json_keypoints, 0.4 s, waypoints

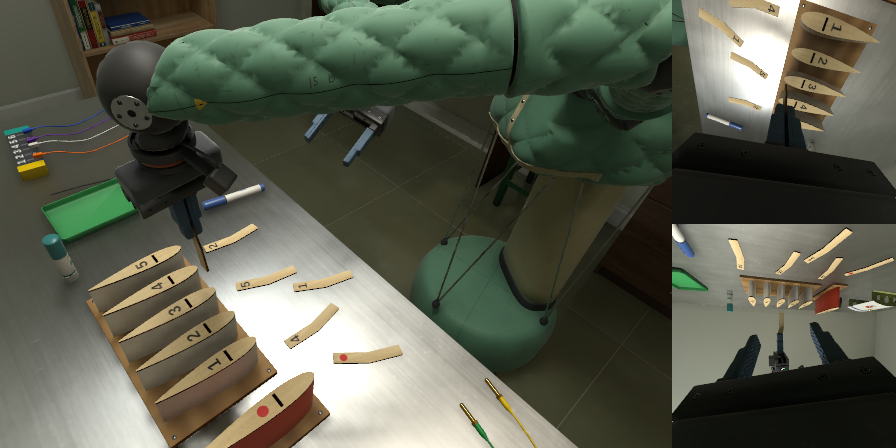R 669 360 193, 60 66 -46, -79 57 -22, 70. L 871 562 203, -4 -9 -100, 78 62 -8, 2. Camera 739 1005 634, -10 -71 -69, -99 8 7
{"right": {"points": [597.6, 280.3, 248.2, 704.9, 334.0, 203.0, 633.5, 385.1, 183.7]}, "left": {"points": [875.2, 572.4, 322.0, 879.4, 569.0, 201.6, 862.1, 555.3, 203.4]}}

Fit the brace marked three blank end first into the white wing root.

{"right": {"points": [598.1, 279.9, 248.0, 705.4, 333.6, 203.0, 634.1, 384.7, 183.7]}, "left": {"points": [895.2, 583.4, 297.2, 902.9, 589.1, 177.2, 886.4, 576.9, 177.3]}}
